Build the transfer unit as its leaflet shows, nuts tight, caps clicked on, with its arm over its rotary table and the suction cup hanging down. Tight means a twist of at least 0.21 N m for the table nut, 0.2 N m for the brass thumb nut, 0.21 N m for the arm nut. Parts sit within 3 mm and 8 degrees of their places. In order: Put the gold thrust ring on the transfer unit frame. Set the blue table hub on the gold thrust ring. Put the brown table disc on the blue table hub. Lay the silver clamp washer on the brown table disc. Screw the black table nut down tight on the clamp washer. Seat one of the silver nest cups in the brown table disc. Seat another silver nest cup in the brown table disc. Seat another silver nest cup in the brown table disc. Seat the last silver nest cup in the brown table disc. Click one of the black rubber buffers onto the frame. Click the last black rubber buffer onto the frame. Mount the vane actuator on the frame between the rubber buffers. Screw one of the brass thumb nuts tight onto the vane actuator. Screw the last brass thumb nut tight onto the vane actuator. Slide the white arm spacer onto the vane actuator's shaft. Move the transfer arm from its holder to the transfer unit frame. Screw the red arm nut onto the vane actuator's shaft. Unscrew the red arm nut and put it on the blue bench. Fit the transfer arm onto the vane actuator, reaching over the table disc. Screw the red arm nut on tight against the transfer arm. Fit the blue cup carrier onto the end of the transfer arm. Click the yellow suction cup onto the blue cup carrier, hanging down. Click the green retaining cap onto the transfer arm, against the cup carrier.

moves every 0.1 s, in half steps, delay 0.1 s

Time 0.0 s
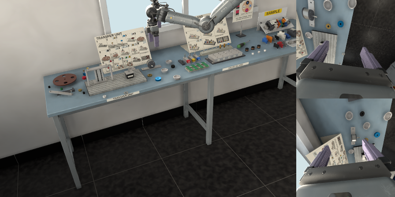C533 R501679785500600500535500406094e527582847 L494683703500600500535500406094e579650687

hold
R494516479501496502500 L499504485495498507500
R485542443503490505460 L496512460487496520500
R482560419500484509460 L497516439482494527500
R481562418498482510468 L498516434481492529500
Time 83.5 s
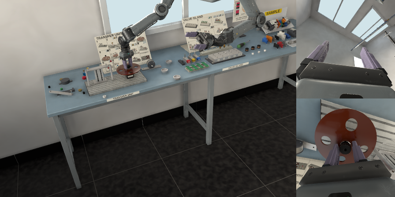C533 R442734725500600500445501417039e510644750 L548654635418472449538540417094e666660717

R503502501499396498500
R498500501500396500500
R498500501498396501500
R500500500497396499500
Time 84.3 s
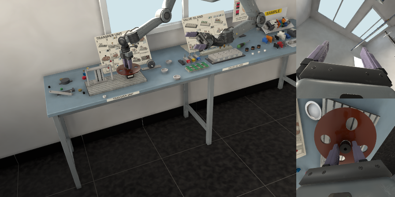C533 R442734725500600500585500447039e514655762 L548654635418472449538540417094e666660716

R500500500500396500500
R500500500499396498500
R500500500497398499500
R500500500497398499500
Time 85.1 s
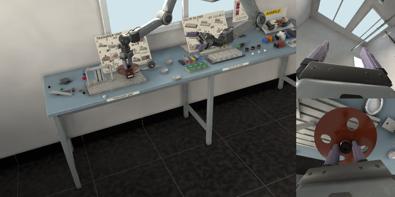C533 R442734725500600500551500586039e515662776 L548654635418472449538540417094e666660716

R500500500499396498500
R501500497497396499500
R498500501498404501500
R498500501498442501500
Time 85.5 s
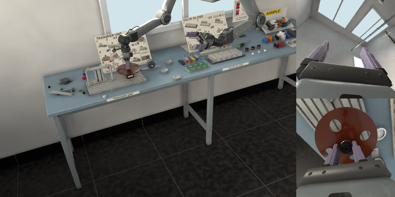C533 R442734726500600501476499597039e513662778 L548654635418472449538540417094e666660716

R502500499499480498500
hold
R500500500500502500461
hold
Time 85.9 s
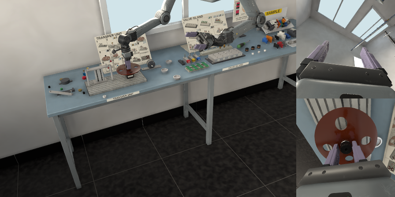C533 R442734725501600500468500595039e512662779 L548654635418472449538540417094e666660716

hold
hold
hold
hold
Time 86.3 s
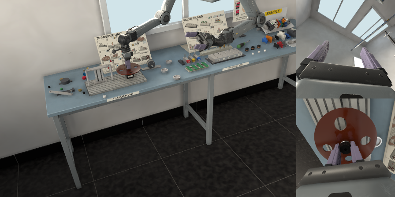C533 R442734726500600500468500595030e512662779 L548654635418472449538540417094e666660716

hold
hold
R499500498500544500500
R499500498500590500500
R499500498500606500500
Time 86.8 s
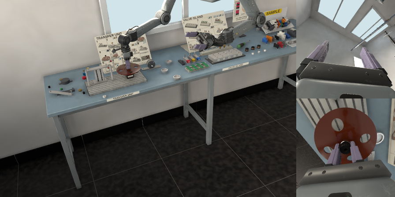C533 R442734726501600500501500600030e514662778 L548654635418472449538540417094e666660717

R501500497500608500500
R501500497500610500500e511496477
R501500497502608499500
R499500498502608499500
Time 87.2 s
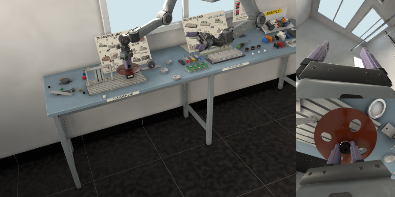C533 R442734726501600500573500568030e516662774 L548654635418472449538540417094e666660717

R499500498502608499500
R499500498502610499500e496482464
R499500498502610499500
R499500498502608499500
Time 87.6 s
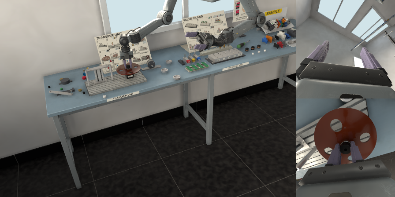C533 R442734726500600499600500493030e516659767 L548654635418472449538540417094e666660717

R499500498502608499500
R499500498502610499500
R499500498502608499500
R499500498502608499500
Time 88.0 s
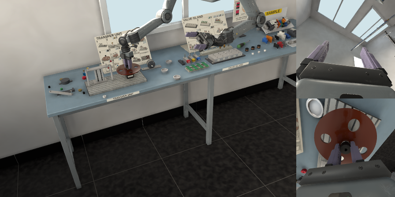C533 R442734726500600500564500423030e514654759 L548654635418472449538540417094e666660717

R499500498502610499500
R499500498502608499500
R499500498500608500500
R499498498500610500500
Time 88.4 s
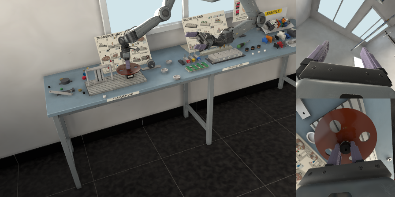C533 R442735726500600500487500401030e512648753 L548654636418472449538540417094e666660717

R499498498502608499500
R499498498502608499500
R499498498502610499500
R499498498502608499500
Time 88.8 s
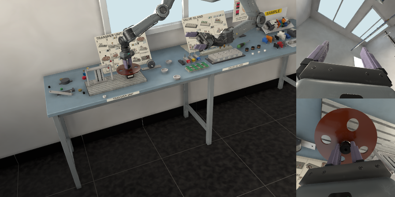C533 R442735726500600500419500442030e510643749 L548654635418472449538540417094e666660717

R499498498502608499500
R499498498502608499500
R499498498502608499500
R499498498502610499500
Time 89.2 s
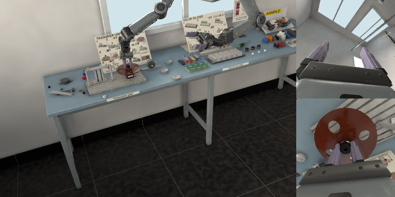C533 R442735726500600500402500519030e508639747 L548654636418472449538540417094e666660717

R499498498502606499500
R501498497500594500500
R501498497500580500500
R501498497500562500500
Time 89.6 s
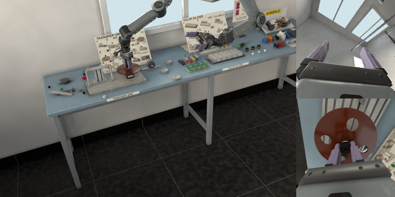C533 R442735726500600500437500578030e507636745 L548654636418472449538540417094e666660717

R501498497500544500500
R501498497500524500500
hold
hold
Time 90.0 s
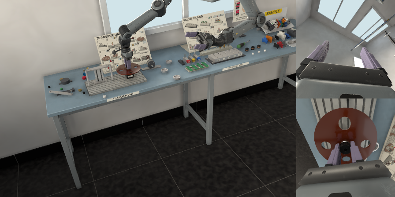C533 R442735726500600500453500588030e506635745 L548654636418472449538540417094e666660716

R501498497500504500510
R501498497500504500509
hold
hold
R498500501500494500500
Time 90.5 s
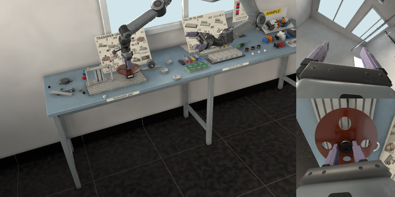C533 R442734725500600500454500589040e506635745 L548654635418472449538540417094e666660716

R498500501500454500500
R500500500500412500500
R503502501499394498500
R501502502499392498500
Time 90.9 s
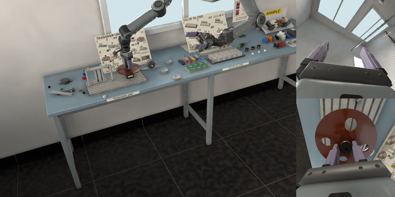C533 R442734725500600500420500560039e507637746 L548654635418472449538540417094e666660716

R498500501500392500500
R500500500500392500500
R502502499500392500500
R500500500498392501500
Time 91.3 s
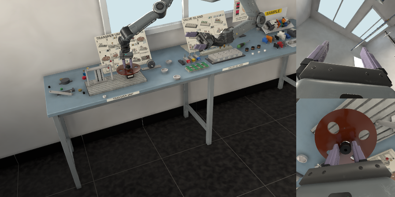C533 R442735725501600500402501483039e508640748 L548654635418472449538540417094e666660716

R500500500497392499500
R500500500499392498500
R498500501500390500500
R501500502500390500500
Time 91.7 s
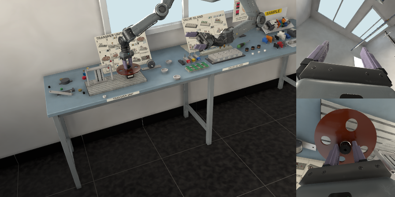C533 R442734725501600500446500416039e510644751 L548654635418472449538540417094e666660716

R501500502500392500500
R500502500497392499500
R500502500497392499500
R500500500500400500500
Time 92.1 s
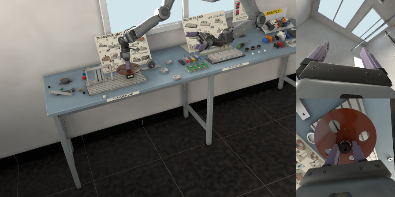C533 R442735725501600500526500404039e513650755 L548654635418472449538540417094e666660716

R500500500500438500500
R500500500500478500500
hold
hold
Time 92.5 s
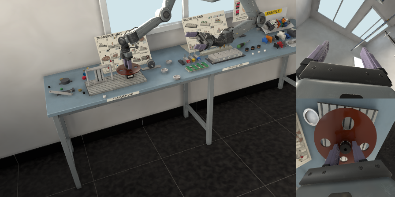C533 R442734725501600500561500421039e513652757 L548654635418472449538540417094e666660716

R500476500
R496452504501500502500
R483450515504496509500
R472460529508492516500
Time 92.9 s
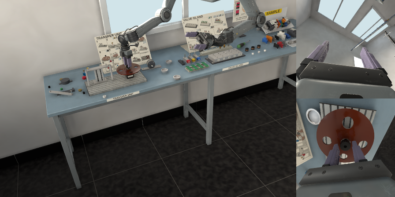C533 R441728726499600501561501421039e514653759 L548654635418472449538540417094e666660716

R462466541512488523500
R459470547514486529529
R462476550518488531500
R472484552518488531500
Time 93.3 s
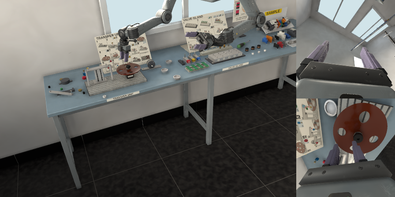C533 R433720735480597509566521428039e516658766 L548654635418472449538540417094e666660716

R485494555518490531500
R499502556516492532500
R512506552515492535500
R523508547511494535500
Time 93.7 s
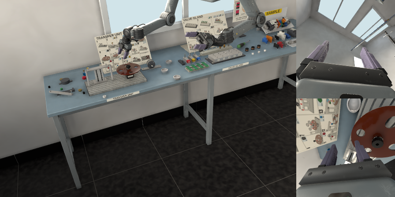C533 R431719747456588519563545437067e527667777 L548654635418472449538540417094e666660716

R536512540502496535500e583538573
R546514533495496536500
R559520529488494530500
R572524522481490525500
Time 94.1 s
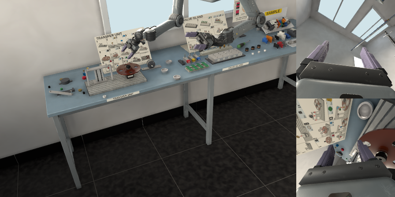C533 R439722755434573517551560439068e546674794 L548654635418472449538540417094e666660716

R583526528477488516500
R594526531474490506500
R598524536475492495500
R600522539477494485500
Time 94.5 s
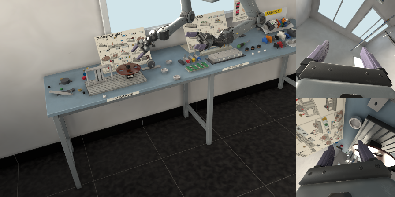C533 R459727762428569500551553432068e569671814 L548654635418472449538540417094e666660716

R598518545481500476500
R599516547485504470500
R595520542488504468500
R590524538492506466500
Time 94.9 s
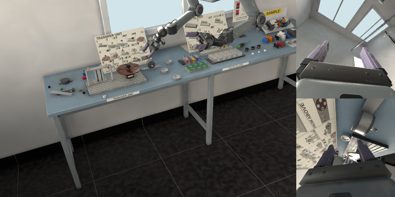C533 R480731771442581490559533426068e585663826 L548654635418472449538540417094e666660716

R586528533497506463500
R583530528501504462500
R579534523504504462500
R576538518506504463500
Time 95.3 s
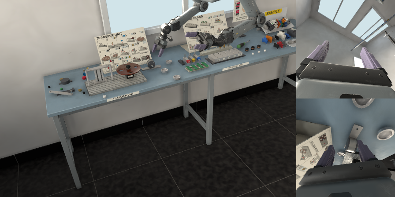C533 R499737778466593491562515423068e593658827 L548654635418472449538540417094e666660716

R573542513508500462500
R570542510509498464500
R555534508510500470500
R540524505507500479500
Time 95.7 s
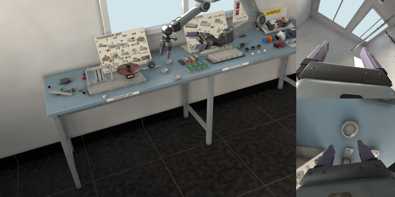C533 R515746781491600497565503424068e593659823 L548654635418472449538540417094e666660717

R523514502504500487500
R513508503
hold
hold
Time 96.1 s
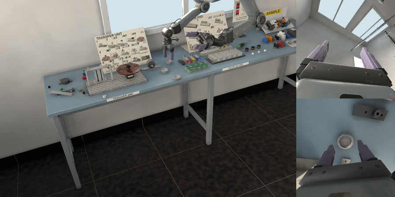C533 R520749782500600500565500424068e593659823 L548654635418472449538540417094e666660717

R500500500
hold
R502502499
R502516499
R500532500
R500536500
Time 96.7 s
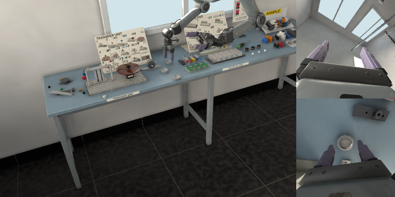C533 R520753782500600500565500424068e592660822 L548654635418472449538540417094e666660717

R499532498
R500522500
R500512500
hold
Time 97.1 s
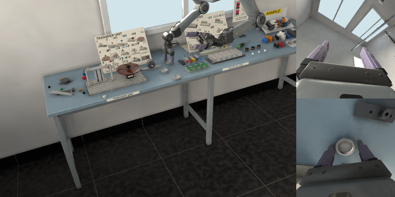C533 R520758782500600500565500424068e591661820 L548654635418472449538540417094e666660717

hold
R500500500500500500460
R500500500500500500460
R500500500500500500460
hold
R500500500500500500460
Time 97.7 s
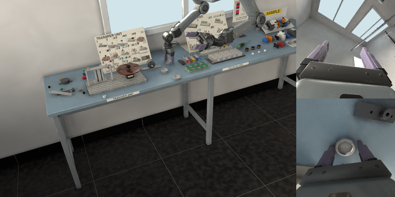C533 R520758782500600500565500424054e591661820 L548654635418472449538540417094e666660717

R500500500500500500490
R500500500500500500490
R500500500500500500490
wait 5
R492476493500498500500
R480454483
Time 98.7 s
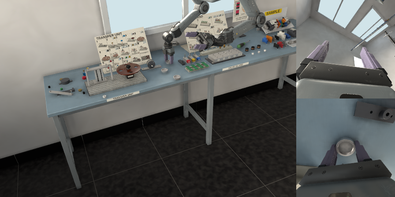C533 R519756781499600500565500424053e591661820 L548654635418472449538540417094e666660716

R460446469503498501500
R444448454
R437448444498498501500
R434452439495498503500
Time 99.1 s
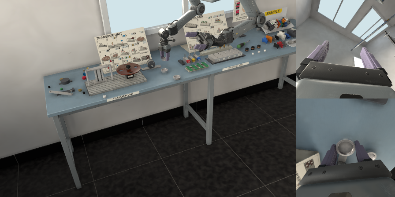C533 R508744772499600500566501425053e581666822 L548654635418472449538540417094e666660717

R434456439495500503500
R432458440496500502500
R429464439496500502500
R425470439496500504500
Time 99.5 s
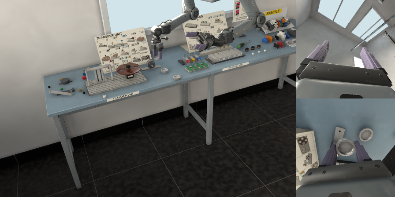C533 R493735759497600497566500425053e567671814 L548654635418472449538540417094e666660717

R423476440496500504500
R423478440497502504500
R421480441497502504500
R420482442499500503500
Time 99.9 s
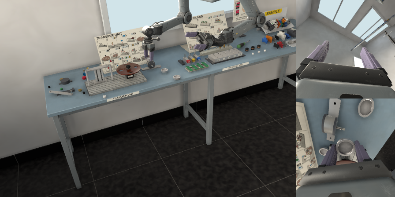C533 R476730745494600495565500424053e552674803 L548654635419472449538540417094e666660717

R420486444502500499500
R421492445504500498500
R431508452505500493500
R448520463508502489500
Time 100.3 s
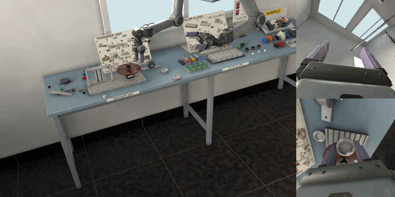C533 R460730734497600498565500424053e534672789 L548654635419472449538540417094e666660717

R471520478
R490516494502500499500
hold
R501502502
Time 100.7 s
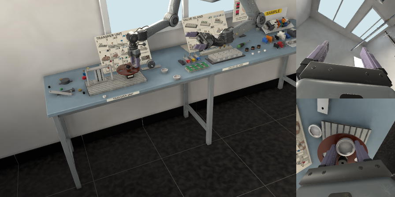C533 R456733731500600500565500424053e528669784 L548654636418472449538540417094e666660717

hold
hold
hold
R500504500
R500510500
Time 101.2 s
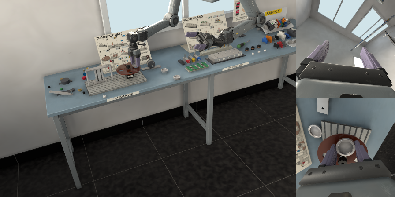C533 R456733731500600500565500424053e528670784 L548654635418472449538540417094e666660717

R502512499
R500510500
R500510500
R500506500
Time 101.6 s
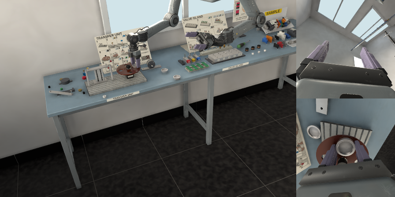C533 R456736731500600500565500424053e528669784 L548654635418472449538540417094e666660717

hold
hold
R500500500500500500510
R500500500500500500508
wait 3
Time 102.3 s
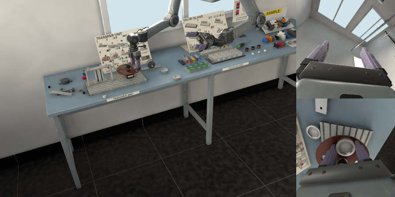C533 R456736731500600500565500424062e529669784 L548654635418472449538540417094e666660717

hold
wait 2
R503478501
R509456500498500501500
R530458496496500506500
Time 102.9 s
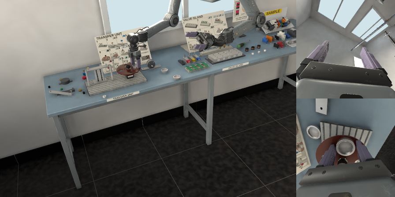C533 R457733731500600500565500424061e530670785 L548654635418472449538540417094e666660716

R558474491496500511507
R584490489496500511500
R596500486498500510500
R598506485503502505500
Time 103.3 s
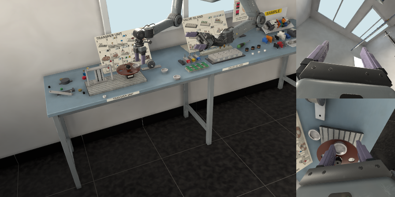C533 R470728729492600497565503424068e539673796 L548654635418472449538540417094e666660716

R598512485
R597516483504500500500
R598520480506500499500
R594524478505502497500
